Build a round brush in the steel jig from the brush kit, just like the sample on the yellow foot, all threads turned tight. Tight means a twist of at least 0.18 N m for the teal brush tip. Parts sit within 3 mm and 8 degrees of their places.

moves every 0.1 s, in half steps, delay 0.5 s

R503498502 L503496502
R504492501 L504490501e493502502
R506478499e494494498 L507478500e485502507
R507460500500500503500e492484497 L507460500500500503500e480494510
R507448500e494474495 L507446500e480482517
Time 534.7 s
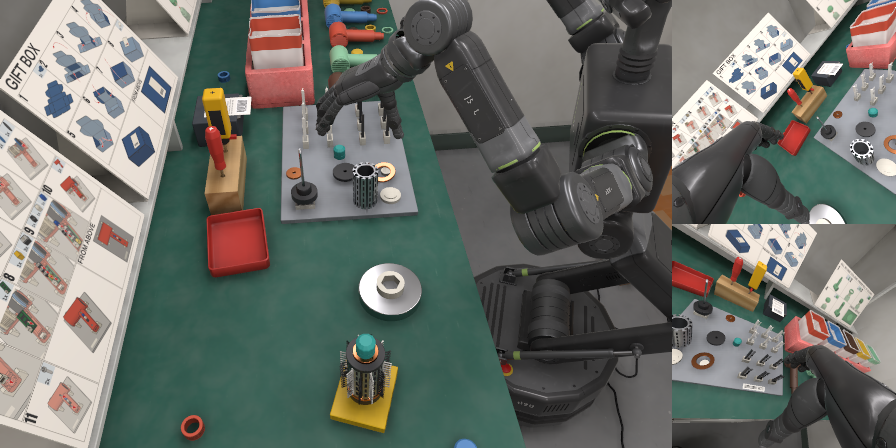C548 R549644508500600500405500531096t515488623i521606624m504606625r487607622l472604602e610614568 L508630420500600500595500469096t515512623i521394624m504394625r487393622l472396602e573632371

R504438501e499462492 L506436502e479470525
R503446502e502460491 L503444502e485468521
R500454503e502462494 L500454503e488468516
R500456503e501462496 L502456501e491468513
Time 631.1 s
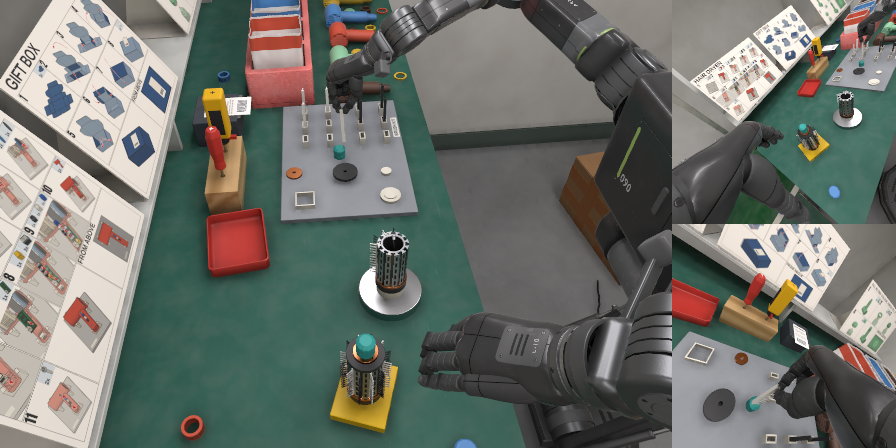C548 R501668485491600503404490527000t515540623i516553626m506544565r491541558l479540552e592616525 L537626311508598516589500454096t515512623i521394624m504394625r487393622l472396602e605634274

R534466386500518500500e457450404
R533466388498518499500
R533466388498518499500
R534468386498518499500
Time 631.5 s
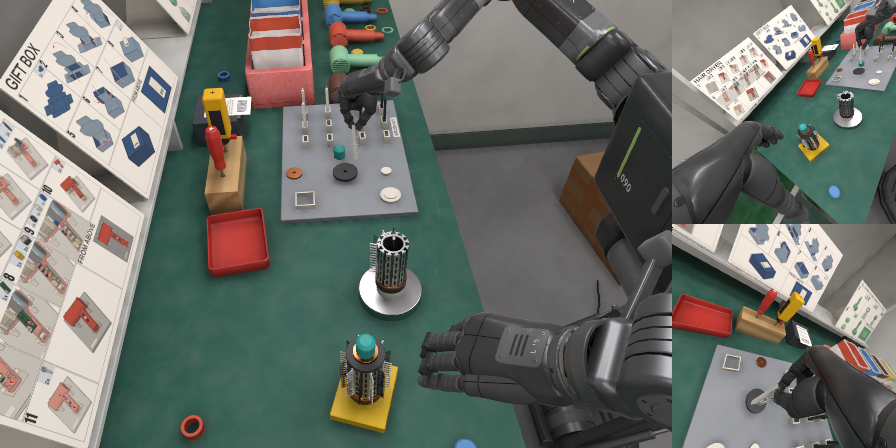C548 R507662463491600504409491540000t515540623i516553625m506545563r490542556l478541551e583607514 L537626310508598516589500454096t515512623i521394624m504394625r487393622l472396602e605633274

R535468389501518498500
R533468390501518498500
R533468395500518500500
R529472407499516502500
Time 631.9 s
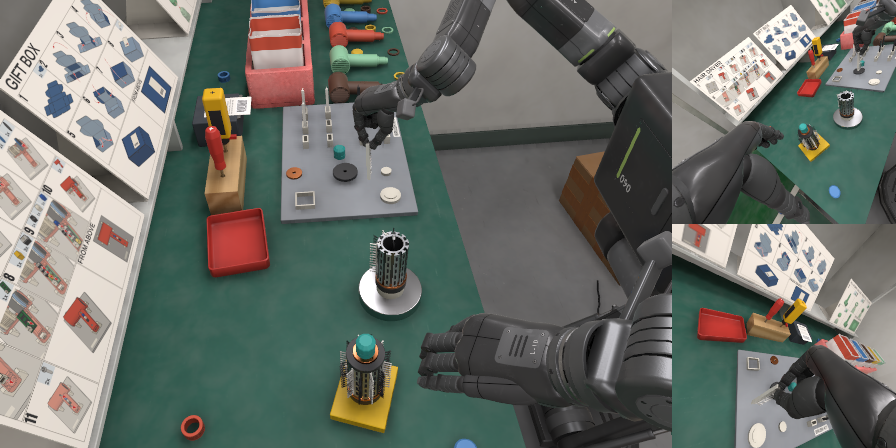C548 R514656440492600505415490551000t515540623i516553625m506545563r490543556l478542551e574598496 L537626310508598516589500454096t515512623i521394624m504394625r487393622l472396602e604634274

R524478423500514500500e502488412
R518484446500510500500e506492435
R511492471
R507500488497502500500
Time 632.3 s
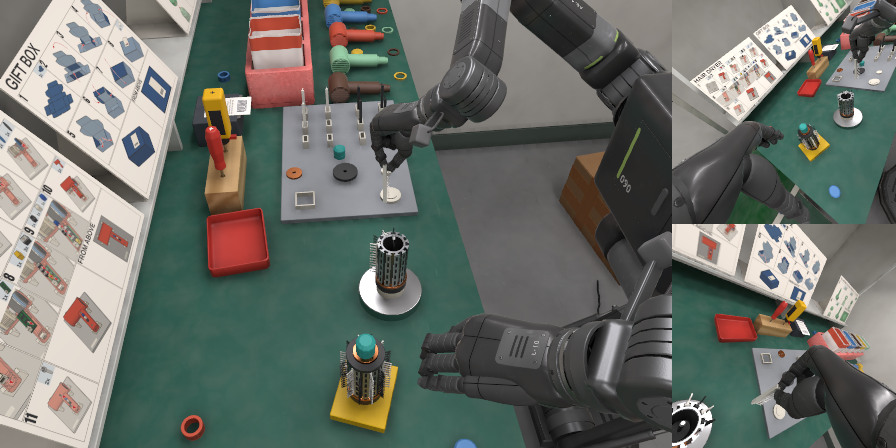C548 R520649417493600506422491561000t515540623i516553625m506545563r490543556l478542551e569592473 L537626310508598516589500454096t515512623i521394624m504394625r487393622l472396602e604634274

R504502495
R503506500
R503508500
hold
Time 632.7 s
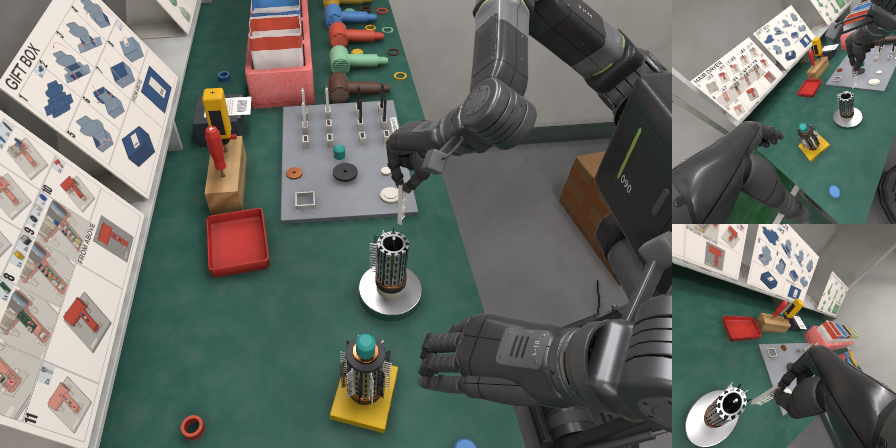C548 R525645401494600507428491569000t515540623i516553625m506545563r490543556l478542551e569590456 L537626310508598516589500454096t515512623i521394624m504394625r487393622l472396602e604633274

R502502501
hold
hold
hold
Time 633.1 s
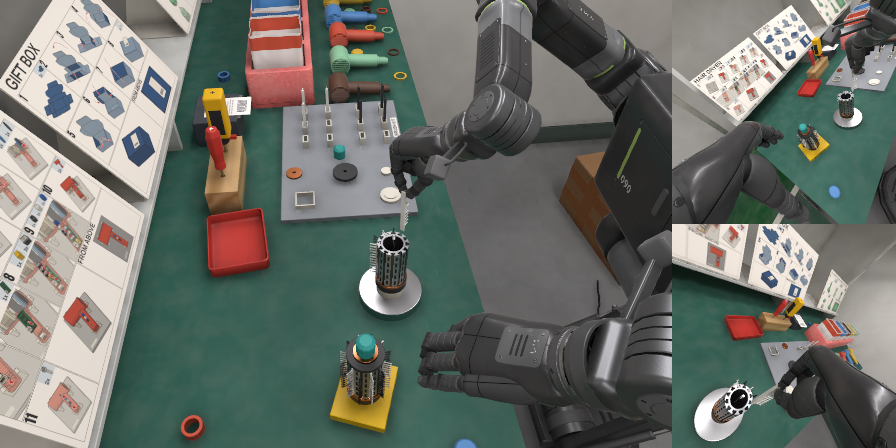C548 R525646399494600506429491570000t515540623i516553625m506545563r490543556l478542551e569590454 L537626310508598516589500454096t515512623i521394624m504394625r487393622l472396602e604634274

hold
hold
R504498505
hold
R504498505
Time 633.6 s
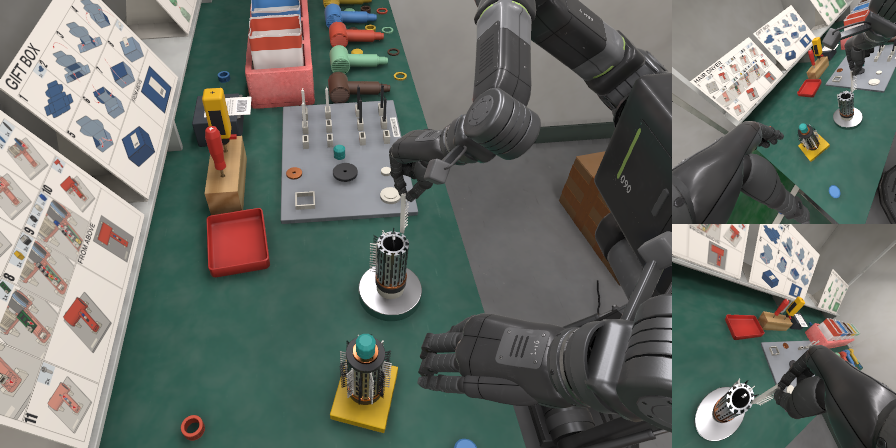C548 R525647399494600506429491569000t515540623i516553625m506545563r490543556l478542551e569591454 L537626310508598516589500454096t515512623i521394624m504394625r487393622l472396602e604634274

hold
hold
hold
hold
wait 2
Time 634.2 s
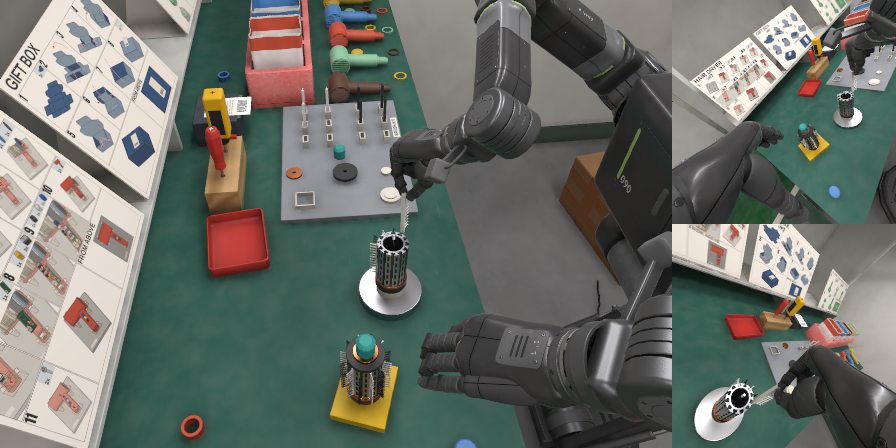C548 R525647399494600506429491569000t515540623i516553625m506545563r490543556l478542551e569590454 L537626310508598516589500454096t515512623i521394624m504394625r487393622l472396602e604634274

hold
R502502501505498504500
R502508501510496507500
R502510501
R502508501503498502500
R503508502
R503508502
R502508504
R500508503
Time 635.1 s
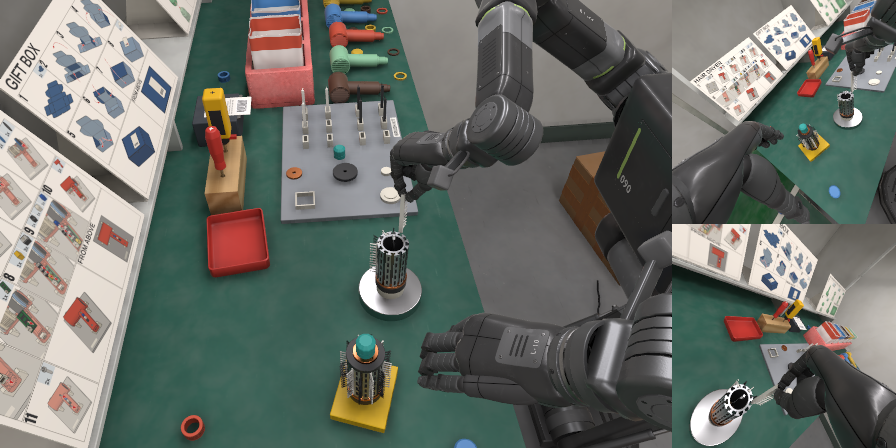C548 R525648399491599510428486568000t515540623i516553625m506545563r490543556l478542551e569590453 L537626310508598516589500454096t515512623i521394624m504394625r487393622l472396602e604634274

hold
hold
R503498502
hold
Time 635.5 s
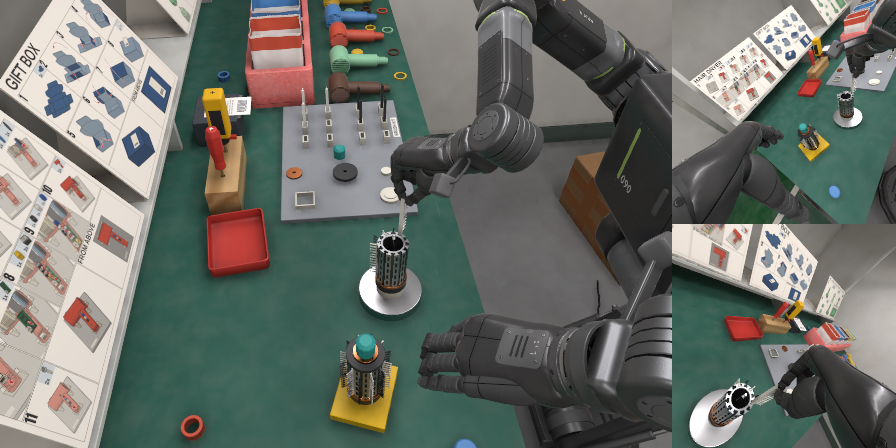C548 R525650399490599510428486567000t515540623i516553625m506545563r490543556l478542551e569591452 L537626310508598516589500454096t515512623i521394624m504394625r487393622l472396602e604634274

hold
R502522504500484500500
R499546504500470500500
R501562506500460500500
R499560504500460500500
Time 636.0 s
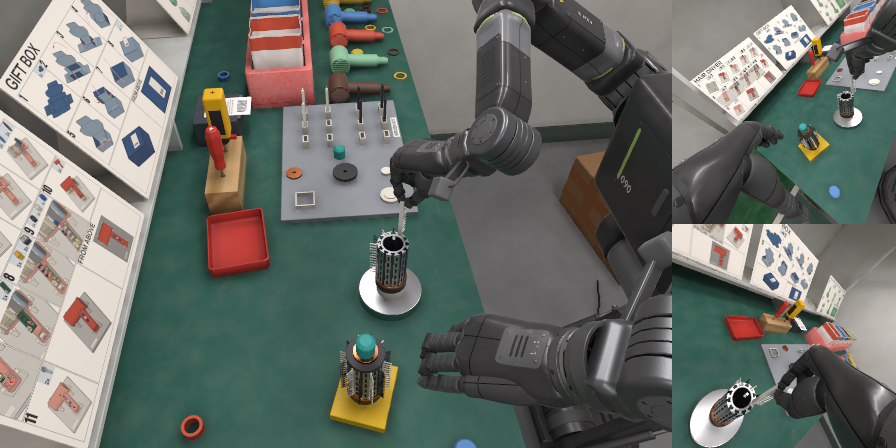C548 R525651399490599510428486567000t515540623i516553625m506545563r490543556l478542551e568592452 L537626310508598516589500454096t515512623i521394624m504394625r487393622l472396602e604634274

R502552504500458500500
R502538504500460500500
R499522504499460502500
R496510505497460500500
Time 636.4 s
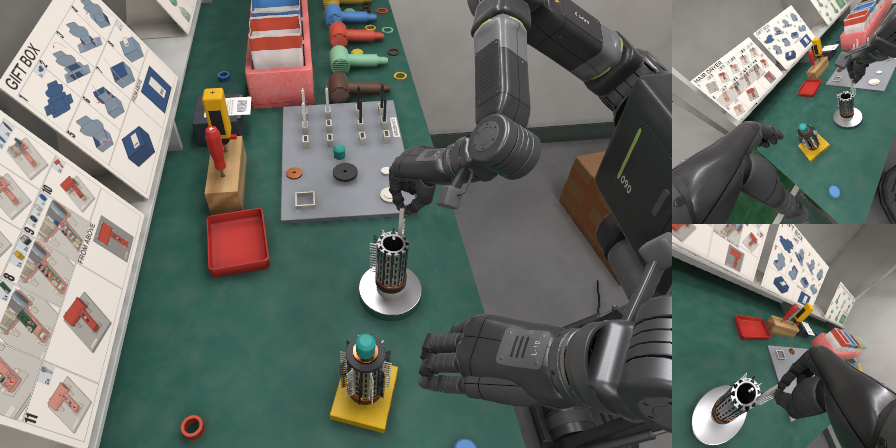C548 R525657399489599510420486558000t515540623i516553625m506545563r490543556l478542551e567593455 L537626310508598516589500454096t515512623i521394624m504394625r487393622l472396602e604634274

R494504508498460499500
R491502508500460500500
R490502507500460500500
R490498507500462500500
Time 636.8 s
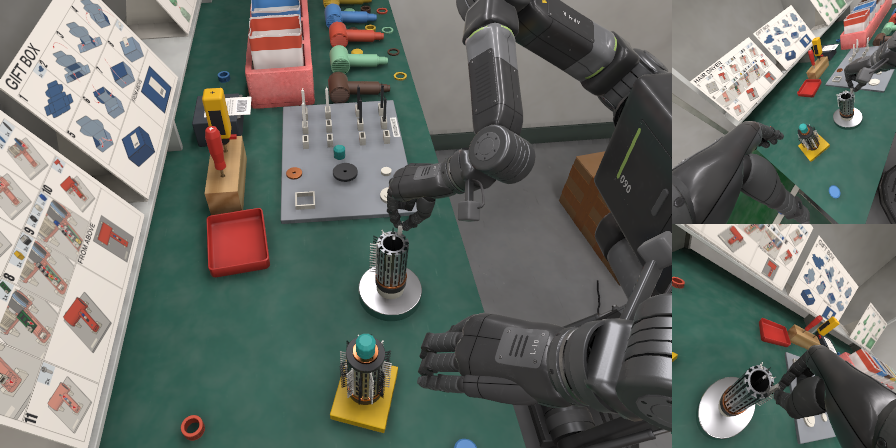C548 R525667399487599507407486533000t516540623i516553625m506545563r490543556l478542551e565597462 L537626310508598516589500454096t515512623i521394624m504394625r487393622l472396602e604634274

R491498506500460500500e507508545
R492496504499462502500t501508498i502491497
R495494504497476500500t500503499i500497499
R498492503498490499500t500499500i500501500
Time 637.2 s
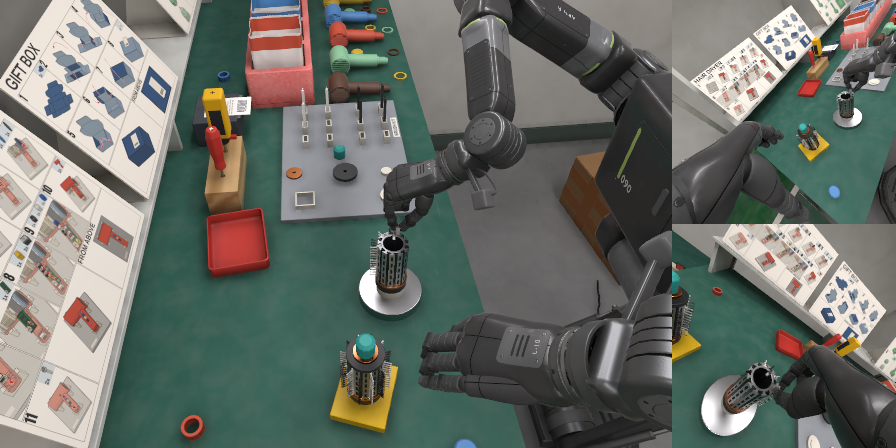C548 R523668400486599502401486506000t516540623i516553625m506545563r490543556l478542551e565599472 L537626310508598516589500454096t515512623i521394624m504394625r487393622l472396602e604634274

hold
Rt500498500i500502500
Rt500498500i500502500
Rt500494500i499507500m500500502r500499501l500499501
